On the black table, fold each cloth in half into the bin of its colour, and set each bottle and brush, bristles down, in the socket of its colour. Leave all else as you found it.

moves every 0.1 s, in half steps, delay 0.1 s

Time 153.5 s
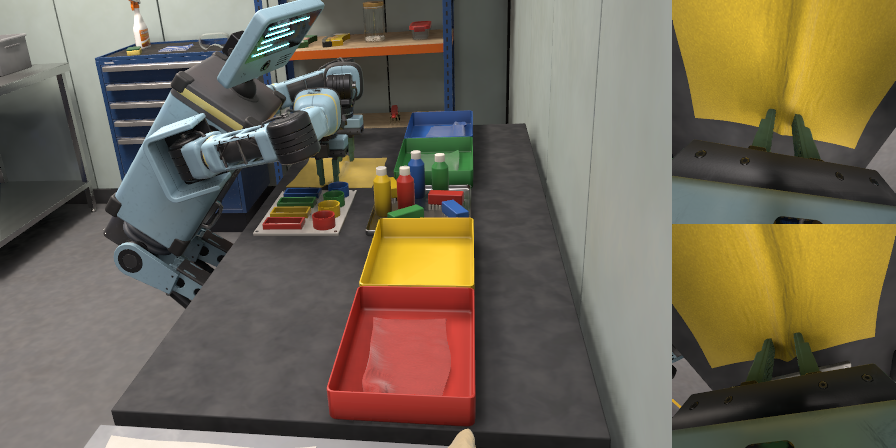C523 R484653677499600500597501475028e470597601 L497652726500600500403500524024e500605802

R506508498499500498497
L502506499500500500497
R504508499499500498497
L502508499500502500497
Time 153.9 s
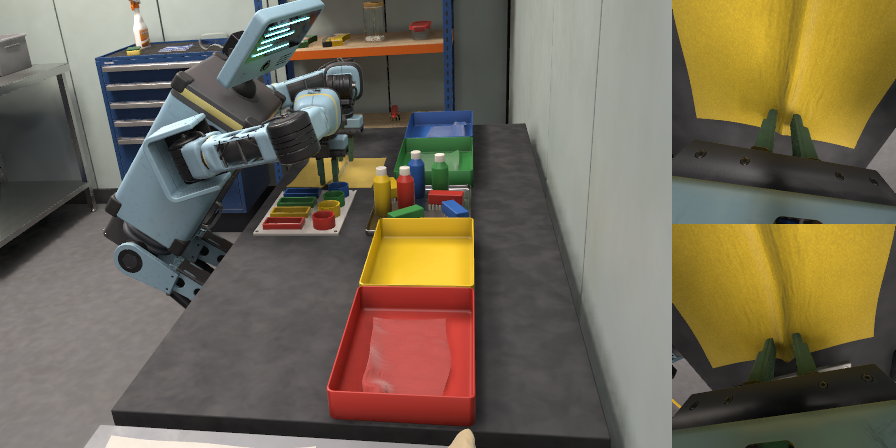C523 R484653677499600500597501475023e470597601 L497652726500600500403500524020e500605802

R506508498499498498497
L502506501500500500497
R506508498499500498497
L502508501501500502497
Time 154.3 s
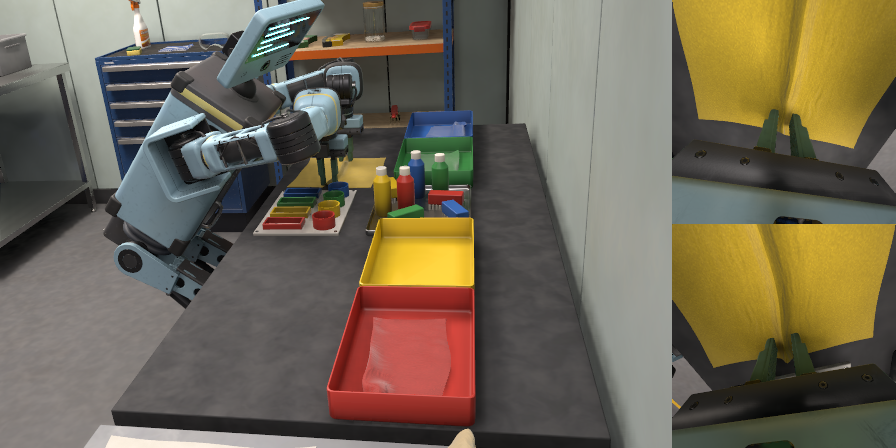C523 R484653677499600500597501476021e470597601 L497652726500600500403501525017e500605802

R504508499499500498497
L500508500502500499497
R506508498499500498497
L501508502501500502497
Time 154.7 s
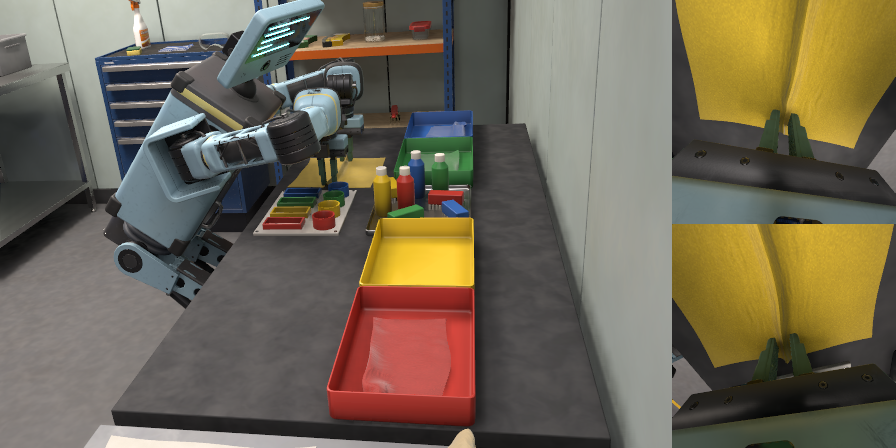C523 R484653677499600500597501476017e470597601 L497652725501600500403501524013e500605802

R506508498499500498497
L501508502501500502497
R504508499500500500497
L498508501502500501497
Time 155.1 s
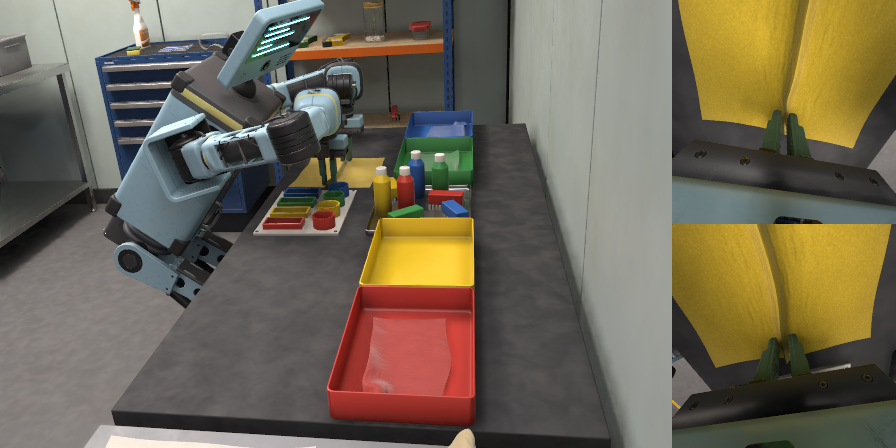C523 R484653677499600500597501476013e470597601 L497652725500600499403501524009e500605802

R504508499499500498497
L499508502501502502497
R504508499499500498497
hold
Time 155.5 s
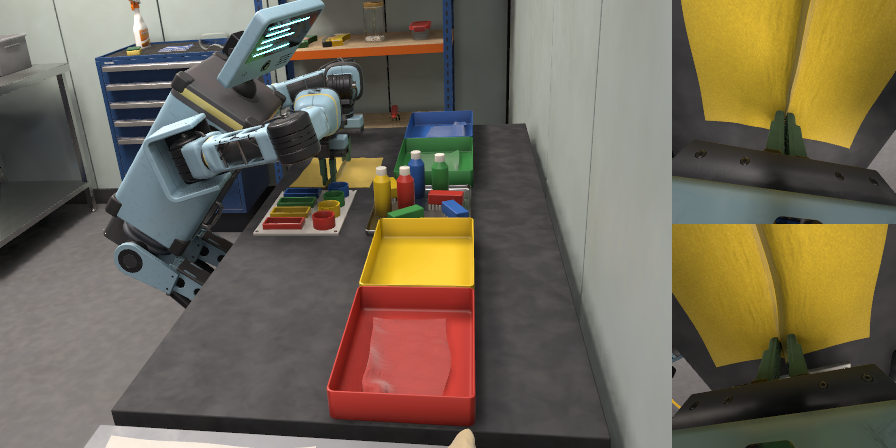C523 R484653677499600500597500476009e470597601 L497652725500600499403501525002e500605802

R503508497500500500497
hold
L501508502502500501507
R504508499499500498500
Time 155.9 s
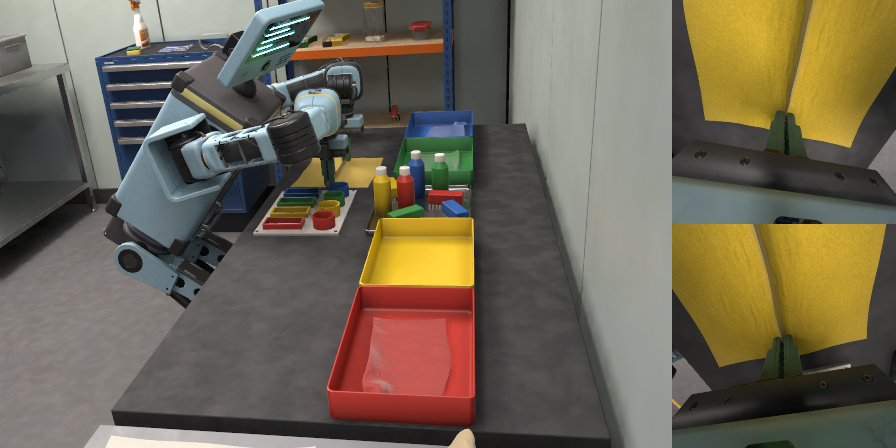C523 R484653677499600500597501476003e470598601 L497652725500600499403501525002e500605802

hold
hold
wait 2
L501508502500500500490
hold
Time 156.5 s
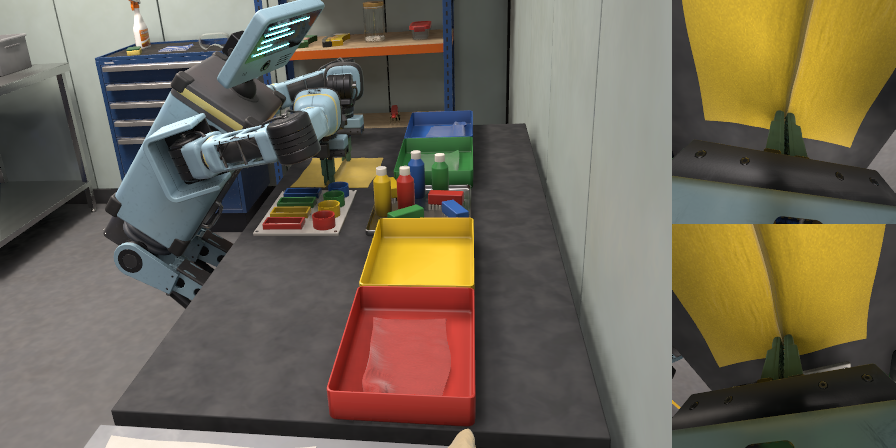C523 R484653677500600500597500475003e470597601 L497652725500600500403500525003e500605802

hold
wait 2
R503502497 L501500502
R503494497 L501492502
R504482499 L500482500
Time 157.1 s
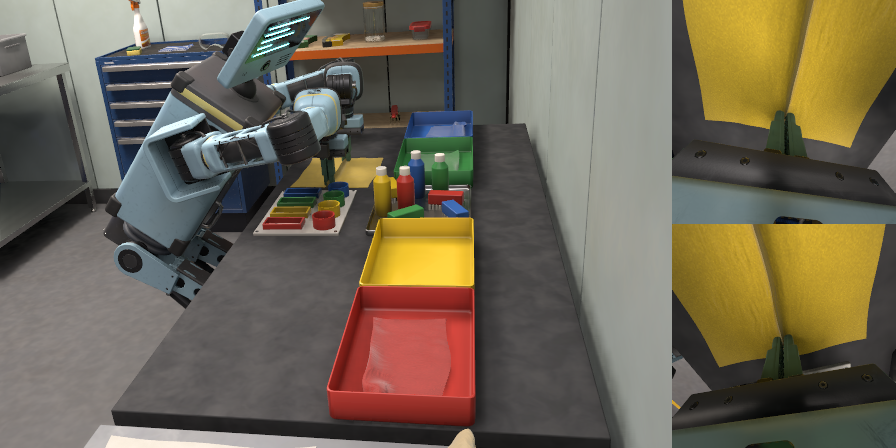C523 R484653677500600500597500475003e470597601 L497652726500600499403501525002e500605802

R502470499 L500470500
R502462499e492474502 L502462501e499472496
R502460499 L506460500
R504460499 L506460500
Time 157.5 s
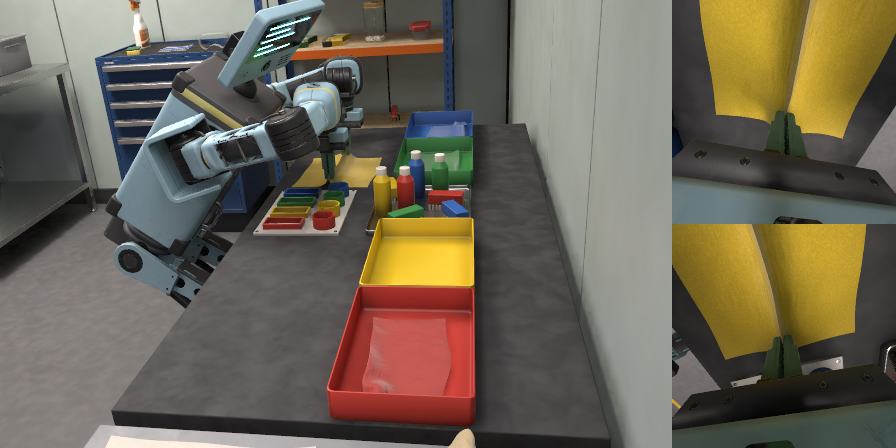C523 R485646676500600500597500475003e469593601 L497645726500600500403500525002e499600802

R506460500 L506460500
R506460500 L508460498
R508460498 L508462500
R510462497 L510462499
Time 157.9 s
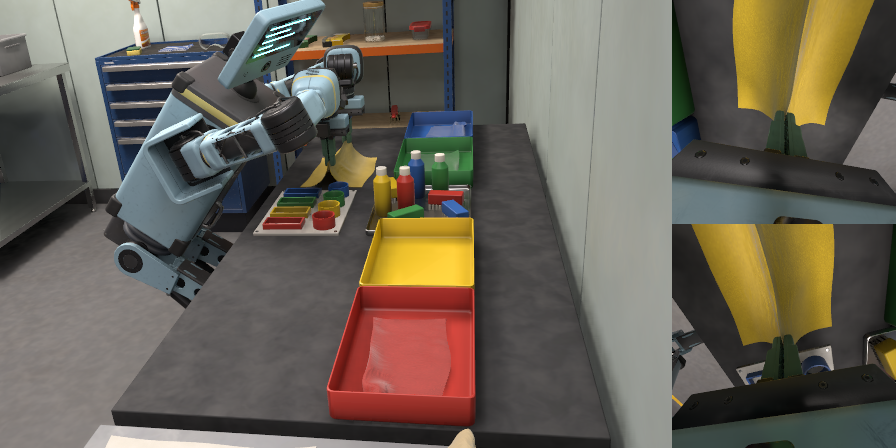C523 R486639677500600500597500476003e468590602 L498637725500600499403500525002e499597801

R512462499 L514462498
R516462498 L518462497
R519462495 L520462496
R521464494 L522464496e496476487
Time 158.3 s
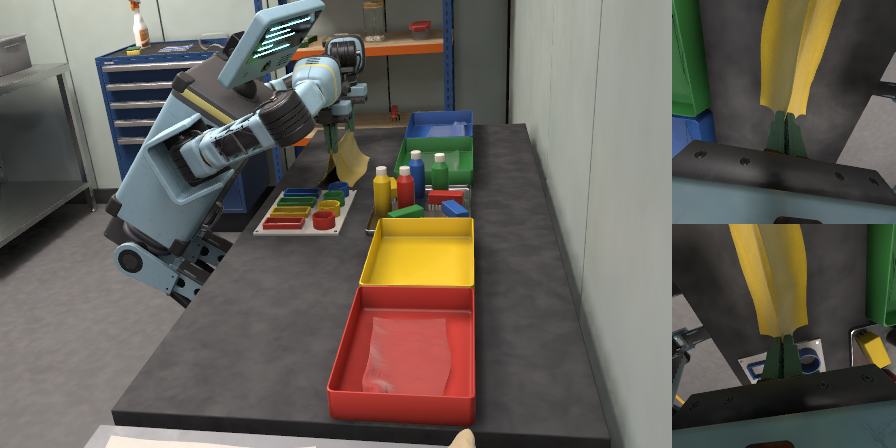C523 R489629676500600500597500476003e467586603 L502628725500600499403500525002e498593799

R524464495 L524466495502500499500
R524468495 L524468495502498499500
R525470493500498500500e496484507 L522470496500496500500
R524470491500496500500 L521470494500496500500
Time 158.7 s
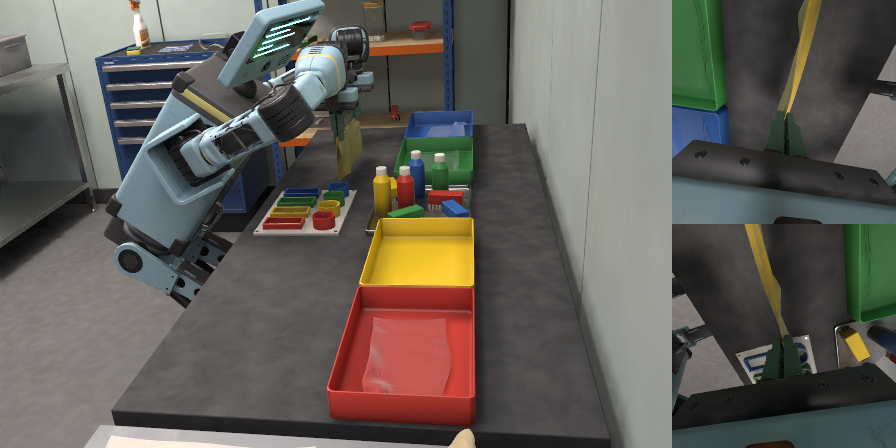C523 R494622675500600500597500476003e467584605 L506621724500600500403500524002e498589796

R526472490500496500500 L521470492500496500500
R530474489500494500500 L523474492500494500500
R532476487498494501500 L523476492500494500500
R528478488498496501500 L521480492502496499500
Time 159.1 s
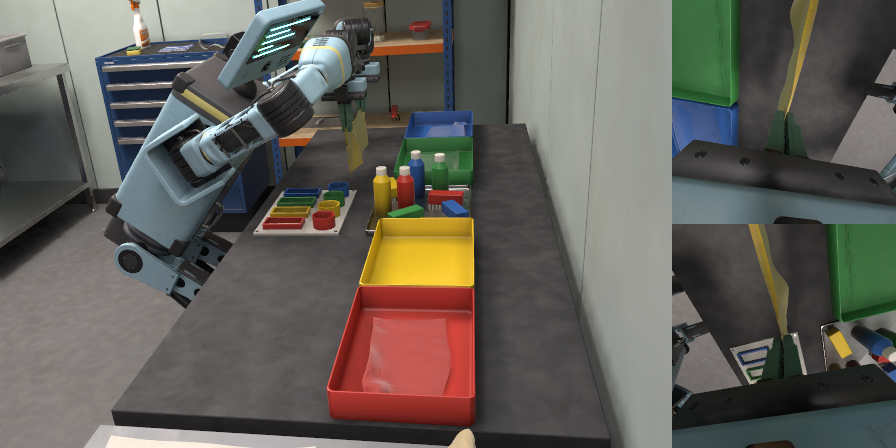C523 R501615673500600501598500480003e467582607 L512614722500600499402500520002e498586792

R524482491500496500500 L517482493501496498500
R521488492 L513488494
R515492494499498498500 L509492495500498500500
R507496496
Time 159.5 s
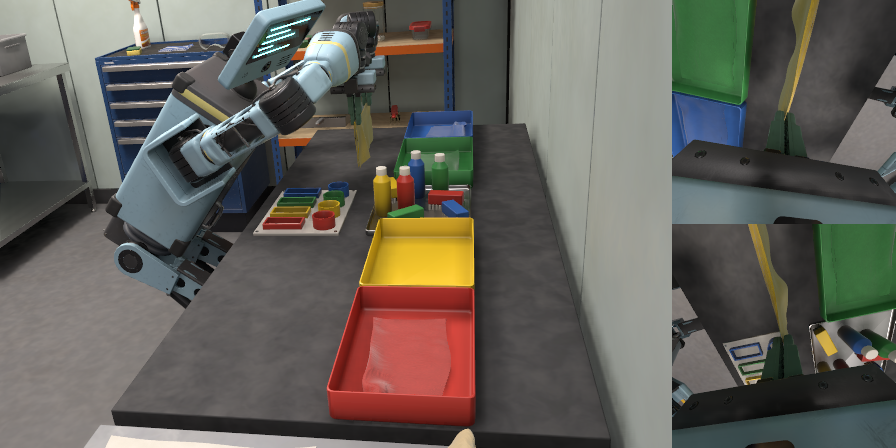C523 R506612671500600500598501482003e468581608 L515610720500600500402500518002e498585789

hold
hold
hold
hold
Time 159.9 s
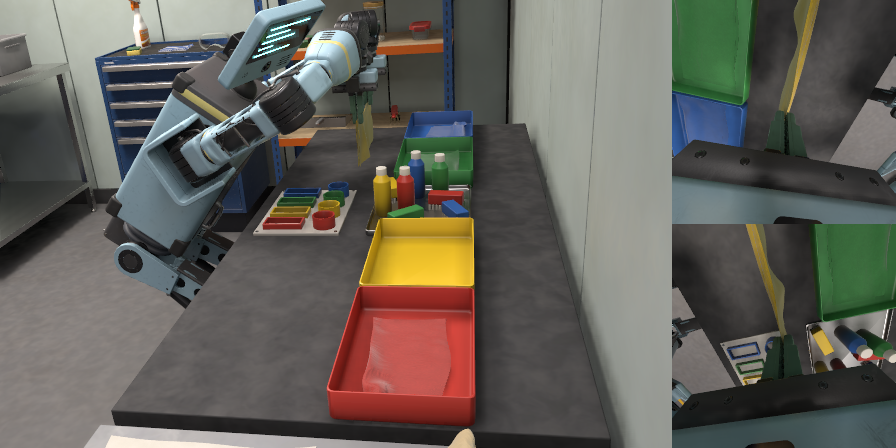C523 R506611670500600500598500482003e468581608 L515610720500600500402500518002e498585789

B500499500
B500497500
B500495500
B500493500
